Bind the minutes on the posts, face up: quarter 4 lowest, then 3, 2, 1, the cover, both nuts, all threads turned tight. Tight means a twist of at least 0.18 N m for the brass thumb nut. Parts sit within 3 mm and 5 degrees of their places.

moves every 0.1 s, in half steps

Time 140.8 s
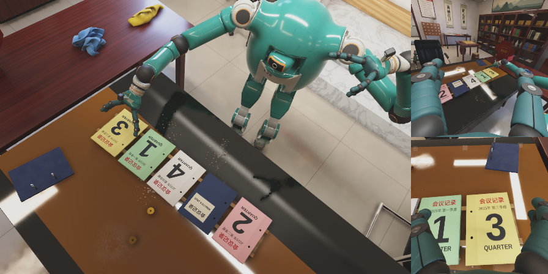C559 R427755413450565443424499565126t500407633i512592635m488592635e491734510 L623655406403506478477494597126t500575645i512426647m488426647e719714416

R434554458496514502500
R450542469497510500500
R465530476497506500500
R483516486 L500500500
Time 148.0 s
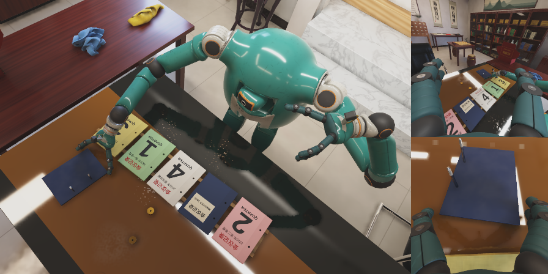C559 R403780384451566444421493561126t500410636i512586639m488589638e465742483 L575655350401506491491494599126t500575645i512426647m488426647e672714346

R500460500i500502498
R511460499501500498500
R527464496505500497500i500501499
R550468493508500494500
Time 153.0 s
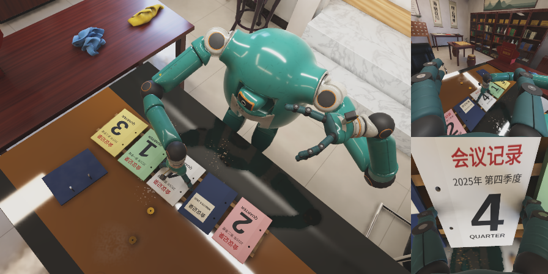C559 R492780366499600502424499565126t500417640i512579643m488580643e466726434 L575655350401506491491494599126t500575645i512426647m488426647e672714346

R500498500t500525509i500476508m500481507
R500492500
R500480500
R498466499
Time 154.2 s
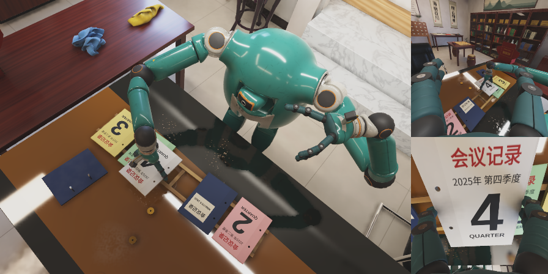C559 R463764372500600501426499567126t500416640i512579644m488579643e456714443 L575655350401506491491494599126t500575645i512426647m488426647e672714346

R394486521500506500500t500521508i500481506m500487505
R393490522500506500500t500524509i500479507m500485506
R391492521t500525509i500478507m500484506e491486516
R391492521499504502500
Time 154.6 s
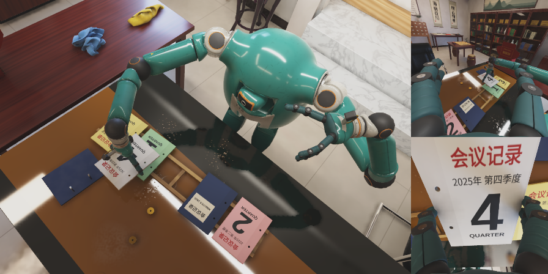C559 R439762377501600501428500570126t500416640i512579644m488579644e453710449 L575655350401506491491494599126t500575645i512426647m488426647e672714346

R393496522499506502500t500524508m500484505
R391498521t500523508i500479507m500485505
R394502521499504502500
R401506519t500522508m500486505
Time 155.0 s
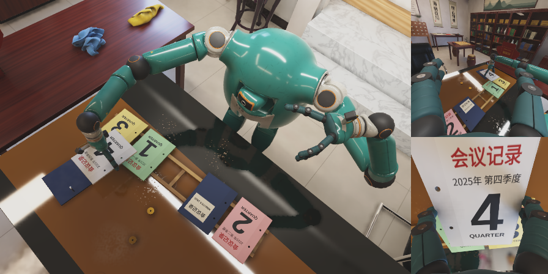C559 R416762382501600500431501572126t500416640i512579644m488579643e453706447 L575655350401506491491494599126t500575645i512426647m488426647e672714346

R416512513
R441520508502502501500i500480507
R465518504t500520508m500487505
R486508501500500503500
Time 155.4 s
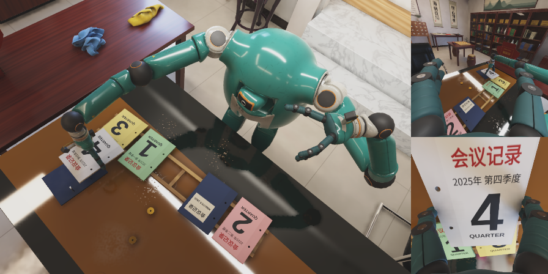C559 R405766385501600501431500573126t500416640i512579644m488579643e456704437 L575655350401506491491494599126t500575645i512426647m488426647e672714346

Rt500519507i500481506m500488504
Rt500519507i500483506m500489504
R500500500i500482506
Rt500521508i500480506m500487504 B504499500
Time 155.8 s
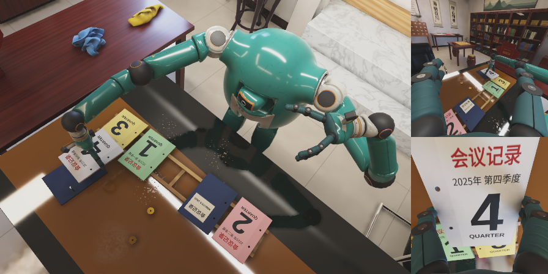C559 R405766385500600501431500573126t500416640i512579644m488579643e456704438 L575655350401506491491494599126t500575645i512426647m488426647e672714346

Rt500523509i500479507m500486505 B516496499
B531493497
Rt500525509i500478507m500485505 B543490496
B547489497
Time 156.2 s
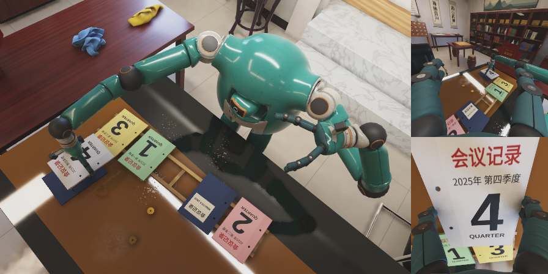C559 R394766375500600501432500573126t500416640i512579644m488579643e448704430 L564655339401507492492494599126t500575645i512426647m488426647e663714337

Rt500524508 B543490497
Rt500523508m500486505 B532493498
B515497499
hold
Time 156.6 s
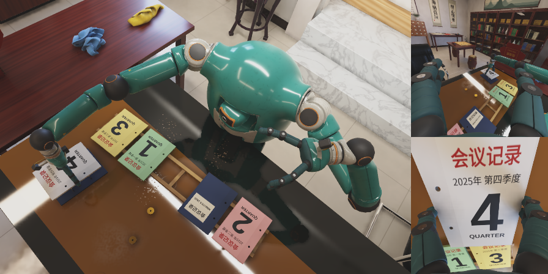C559 R385767367501600501432500574126t500416640i512579644m488579643e437704420 L554656330400507493492494600126t500575645i512426647m488426647e652714326

Rt500522508i500479507m500487505
Rt500521508i500480507
Ri500480506m500488504
Rt500520507i500480506
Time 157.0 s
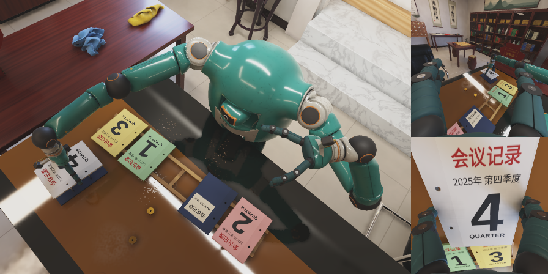C559 R386766368500600501432500574126t500416640i512579644m488579643e438704421 L556655331400507493492494600126t500575645i512426647m488426647e653714327

hold
Rt500522508i500479507m500486505
Rt500525509i500477507m500484506
hold
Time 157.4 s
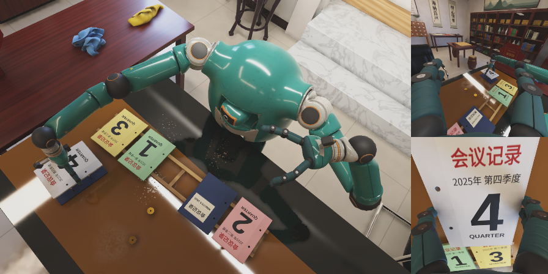C559 R386766368500600501432500574126t500416640i512579644m488579643e438704421 L556655331400506493492494600126t500575645i512426647m488426647e653714326

Ri500476507
R504506501
R509514502
R507518501
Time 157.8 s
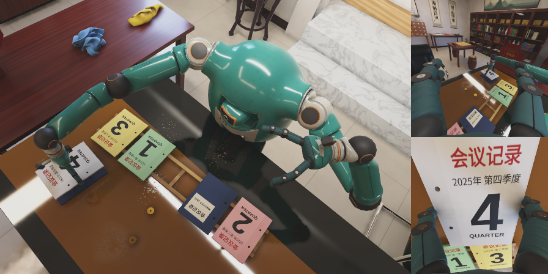C559 R387768368500600501432500574126t500416640i512578644m488579643e438705422 L556655331400506493492494600126t500575645i512426647m488426647e653714326

R501516498499502502500i500478507m500486505
R498512496
R498510499t500523509
R498510499
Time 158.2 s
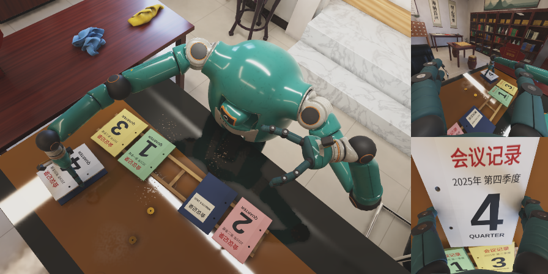C559 R387771368500600500433499574126t500416640i512578644m488579643e438707422 L556655331400506493492494600126t500575645i512426647m488426647e653714326

R500514500t500522508i500480506m500488504
R501518498
R501522498t500521507m500489504
R500516500t500523508i500478507m500487505
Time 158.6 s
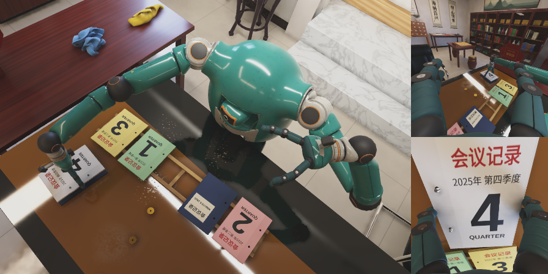C559 R387774368500600500433500574126t500416640i512579644m488579643e439708420 L556655331400506493492494600126t500575645i512426647m488426647e653714326

Rt500525509i500477507m500485505
Rt500526509i500476507m500484505
hold
hold
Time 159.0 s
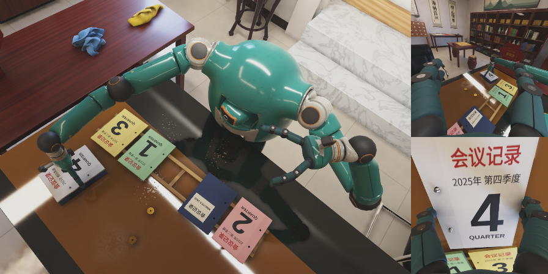C559 R387774368501600499433501574126t500416640i512578644m488579643e439708420 L556655331400506493492494600126t500575645i512426647m488426647e653714326

R500504503505500504500
R500500503503502505500
R499500504503502505500
hold
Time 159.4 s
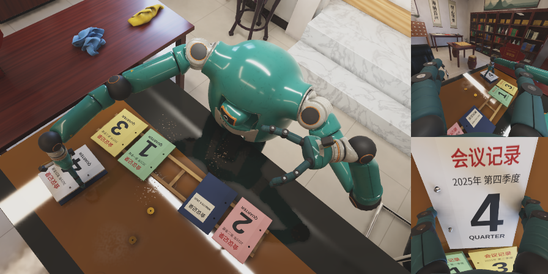C559 R387774368498600500433499574126t500416640i512578644m488578643e438708422 L556655331400506493492494600126t500575645i512426647m488426647e653714326

R500506503
R500510500
Rt500525509i500477507m500486505
hold
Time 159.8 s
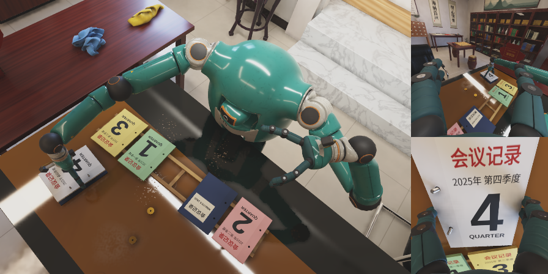C559 R387775368498600501433498575126t500416640i512578644m488578643e438709422 L556655331400506493492494600126t500575645i512426647m488426647e653714326

hold
Rt500523509i500478507m500487505
R500500500i500479507m500488505
R500508500t500522508
R500518500
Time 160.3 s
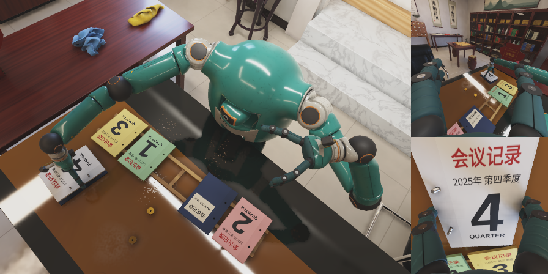C559 R387776368498600501433498575126t500416640i512579644m488579643e439709422 L556655331400506493492494600126t500575645i512426647m488426647e653714326

R502522501t500521508
R499522502
R500520500t500523508i500476507m500486505
R500516500
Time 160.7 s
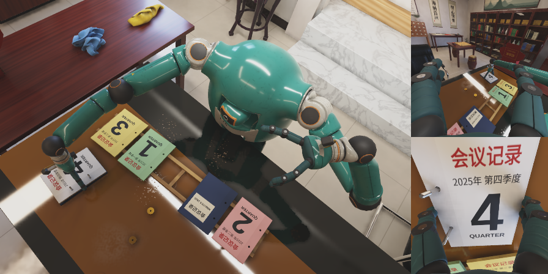C559 R387781368498600501433498575126t500416640i512579644m488579643e440711420 L556655331400506493492494600126t500575645i512426647m488426647e653714326

R500508500
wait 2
R500500500t500521508i500480507m500487505
Rt500508504i500492503m500495502
Rt500499500i500501500m500501500
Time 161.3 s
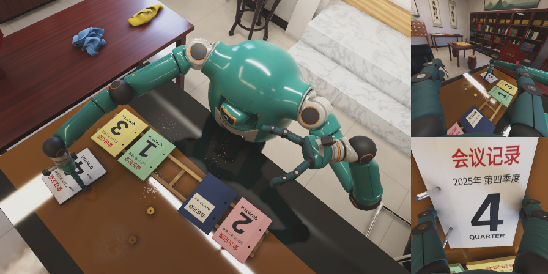C559 R387782368498600501433498575126t500415640i512579644m488579643e440711419 L556655331400506493492494600126t500575645i512426647m488426647e653714326

R500498500t500498499i500502499m500502499
Rt500498498i500503498m500503498
Rt500497497i500504497m500504497
Rt500496497i500506496m500505497
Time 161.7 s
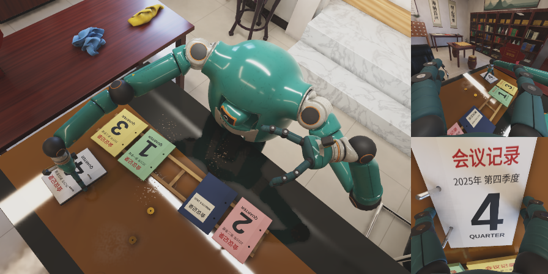C559 R387782368498600501433498575126t500412637i512583641m488583641e440711420 L556655331400506493492494600126t500575645i512426647m488426647e653714326

Rt500498498m500504497
Rt500499500m500503498
R500496500
R500488500i500501499
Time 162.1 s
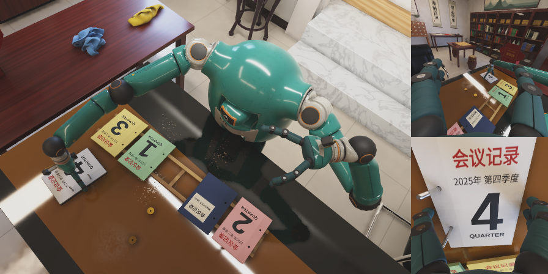C559 R387781368498600501433498575126t500410637i512587639m488586639e440711420 L556655331400506493492494600126t500575645i512426647m488426647e653714326

R500472500t500501500
R502454501t500501500
R502442501m500501500
R502436501
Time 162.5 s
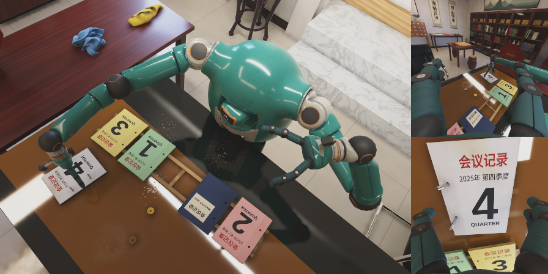C559 R387771368497600501433498575126t500412637i512587638m488587638e437707423 L556655331400506493492494600126t500575645i512426647m488426647e653714326

R513446500
R530460502499498502500
R553476505497496500500
R577480507497496500500
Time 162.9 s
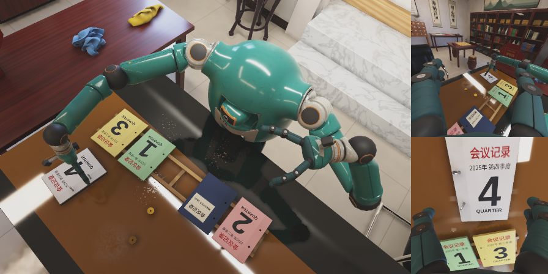C559 R395762368496600499432498573126t500412637i512587638m488588638e434705432 L556655331400506493492494600126t500575645i512426647m488426647e653714326

R596486507496494502500
R607492506495492503500e491514560
R611498507493492502500
R614502507492492504500
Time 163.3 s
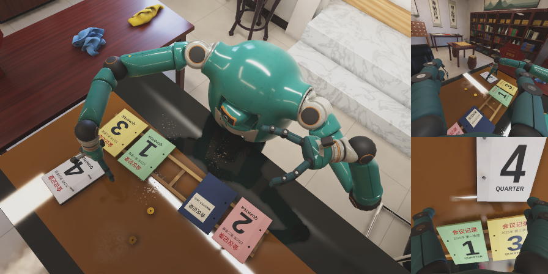C559 R418761370492600494428499570126t500412637i512587638m488588638e431707445 L556655331400506493492494600126t500575645i512426647m488426647e653714326

R613502506492492504500
R613506506492490504500
R612508503493490502500
R610512503495492503500
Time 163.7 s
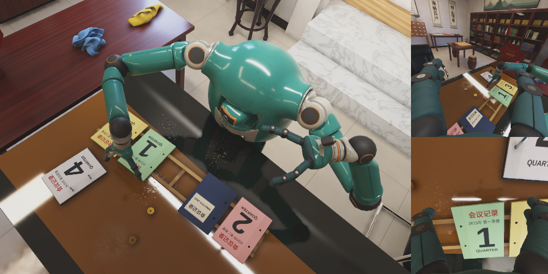C559 R442762370489599488424500565126t500412637i512587638m488588638e431710449 L556655331400506493492494600126t500575645i512426647m488426647e653714326

R605516502495492503500
R598518501496494502500
R578522497496496502500
R550526493497496500500
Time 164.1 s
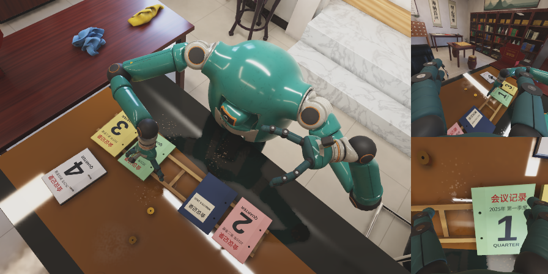C559 R461766370487598484421500562126t500412637i512587638m488588638e434716445 L556655331400506493492494600126t500575645i512426647m488426647e653714326

R528520495
R510508498
hold
hold
hold
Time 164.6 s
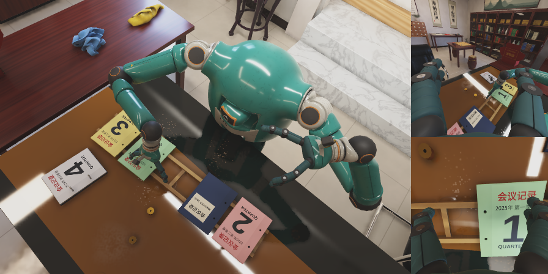C559 R463768369488598484421500561126t500412637i512587638m488588638e435718443 L556655331400506493492494600126t500575645i512426647m488426647e653714326

B499498500
B498495500
B496490500
B494485500
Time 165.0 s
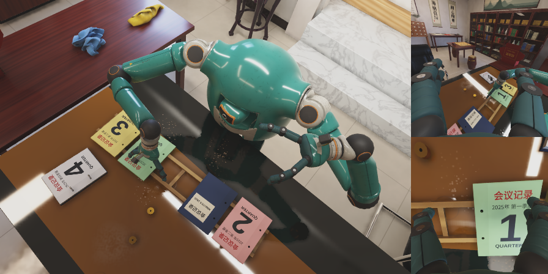C559 R461768372488598484421500561126t500412637i512587638m488588638e433718445 L554655333400506493492494600126t500575645i512426647m488426647e651714328

B492480500
B490476500
B488472500
B487469500
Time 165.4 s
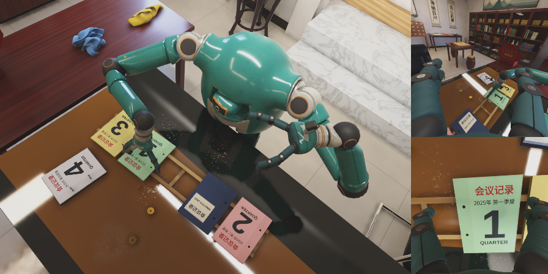C559 R454768381488598484421500561126t500412637i512587638m488588638e427718454 L547655343400506493492494600126t500575645i512426647m488426647e645714337

B487467500
B486465500
B485464500
B485463500
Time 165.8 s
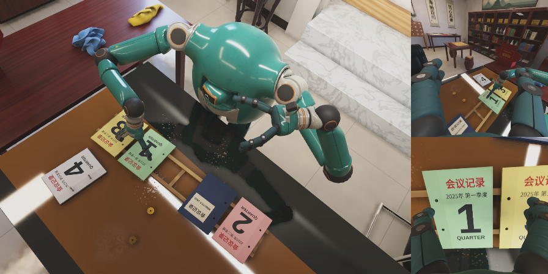C559 R444768395488598484421500561126t500412637i512587638m488588638e417718467 L537655357400506493492494600126t500575645i512426647m488426647e635714350

B485463500
B486464500
B486466500
B487468500
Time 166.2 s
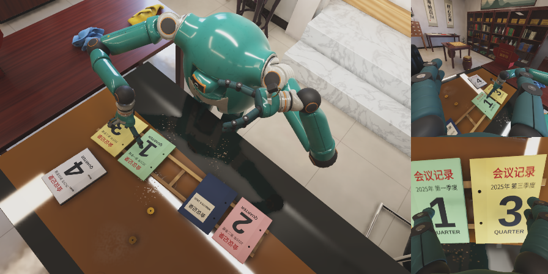C559 R434768408488598484421500561126t500412637i512587638m488588638e407718481 L527655370400506493492494600126t500575645i512426647m488426647e625714364

B488471500
B490475500
B491478499
B493482499
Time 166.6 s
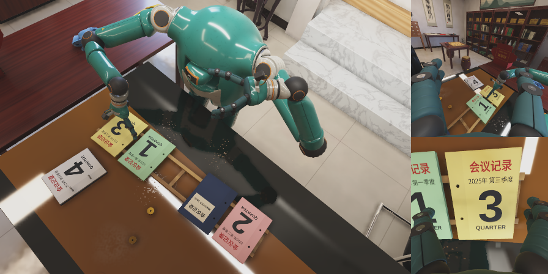C559 R427768418488598484421500561126t500412637i512587638m488588638e399718491 L520655380400506493492494600126t500575645i512426647m488426647e617714374

B495487500
B496491501
hold
hold
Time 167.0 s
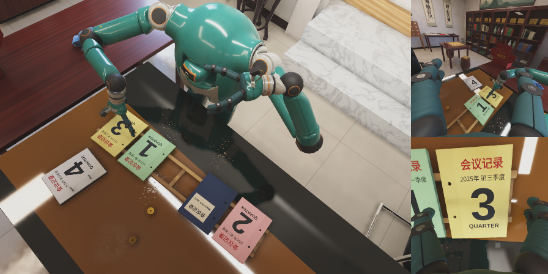C559 R425768421488598484421500561126t500412637i512587638m488588638e396718494 L518655383400506493492494600126t500575645i512426647m488426647e615714378

hold
hold
hold
hold
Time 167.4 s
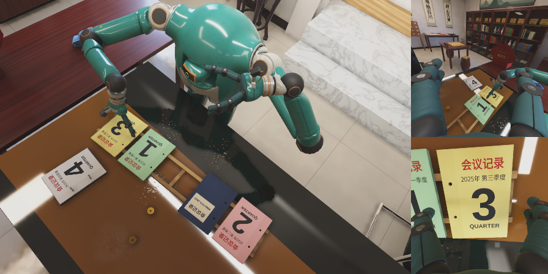C559 R425768420488598484421500561126t500412637i512587638m488588638e397718494 L518655382400506493492494600126t500575645i512426647m488426647e615714377

hold
hold
R500514494m500498501
R499528492t500504502i500496502m500494503
R499534492502500501500t500502502i500497502m500497502
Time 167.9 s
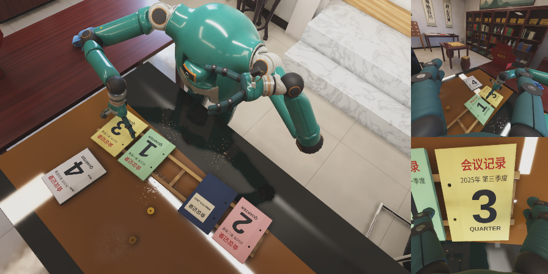C559 R425771420488598484421500561126t500412637i512587639m488586639e397719494 L518655382400506493492494600126t500575645i512426647m488426647e615714378

R500530494t500503502i500497502m500496502
R498526496t500510505i500492504m500492504
R498524499t500501500i500501500m500501499
R501520498t500498499i500502499
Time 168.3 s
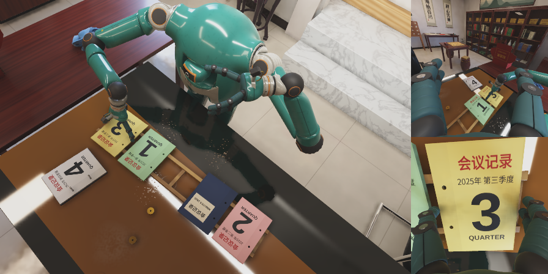C559 R425777419487598485421499561126t500419641i512581642m488580642e398722493 L518655382400506493492494600126t500575645i512426647m488426647e615714378

R502518501t500495498m500505498
R500514500t500497499
R500508500t500499500
R500504500
